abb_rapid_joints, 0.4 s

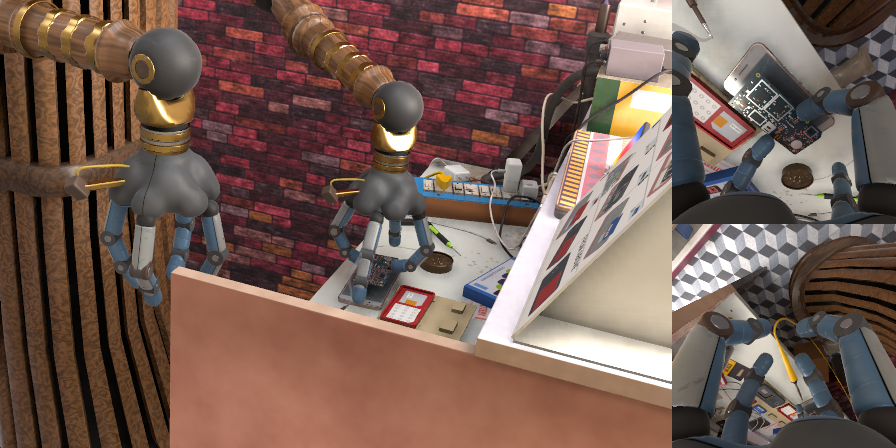R joints 7 -43 4 133 3 -91 -110, 214 -284 175, -1 0 -100, -18 98 0, 50, tips 0 -35 179, 35 0 178, 0 34 179, -34 0 179. L joints -64 -25 29 102 13 -78 40, 360 158 35, 0 -3 -100, -100 -9 0, 45, tips 0 33 164, 123 0 173, 0 -31 163, -122 0 174. Torso joints 636. Base. Camera 768 -1167 739, -32 85 -41, 92 38 8
T_ROB_R: MoveAbsJ [7.3,-42.7,4.0,132.9,2.7,-90.5,-110.4], vmax, fine, tool0;
T_ROB_R: g_MoveTo 49.6;
T_ROB_R: Set_thumb [0.0,-34.7,179.3];
T_ROB_R: Set_index [34.5,-0.1,178.4];
T_ROB_R: Set_middle [0.1,34.5,178.7];
T_ROB_R: Set_ring [-34.3,-0.4,178.8];
T_ROB_L: MoveAbsJ [-63.7,-25.0,28.6,101.5,13.4,-78.3,40.3], vmax, fine, tool0;
T_ROB_L: g_MoveTo 44.7;
T_ROB_L: Set_thumb [0.0,32.9,163.7];
T_ROB_L: Set_index [123.1,-0.1,172.9];
T_ROB_L: Set_middle [-0.3,-31.3,163.0];
T_ROB_L: Set_ring [-122.5,-0.1,174.0];
Set_torso [636.1];
Set_base [0.0,0.0,0.0];

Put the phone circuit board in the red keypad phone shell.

T_ROB_R: g_MoveTo 49.2;
T_ROB_R: Set_index [34.0,0.7,178.5];
T_ROB_R: Set_middle [0.6,34.1,178.1];
T_ROB_R: Set_ring [-34.2,-0.3,178.8];
T_ROB_L: MoveAbsJ [-65.3,-15.7,34.5,97.2,10.7,-83.2,32.8], vmax, fine, tool0;
T_ROB_L: g_MoveTo 29.9;
T_ROB_L: Set_thumb [0.0,16.7,153.4];
T_ROB_L: Set_index [115.0,-0.1,177.1];
T_ROB_L: Set_middle [0.0,-6.6,146.2];
T_ROB_L: Set_ring [-116.1,-0.2,177.2];
Set_base [-0.1,-0.1,0.0];
